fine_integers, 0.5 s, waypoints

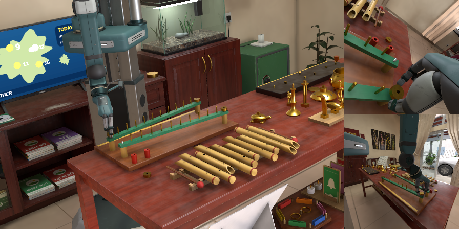R 439 238 874, 0 0 -100, 86 50 0, 18, tips 13 25 125, 17 71 126, 6 44 70. Base. Camera 1891 1069 1551, -87 -34 -36, -33 94 -10
43865,23846,87404,15632,27231,33,1752,1333,2513,12482,1715,7090,12557,620,4440,6954,0,0,0

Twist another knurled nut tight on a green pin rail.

43884,23894,87503,15589,27231,65,13,560,4270,12398,2618,5350,12314,618,4439,6880,-5,0,1
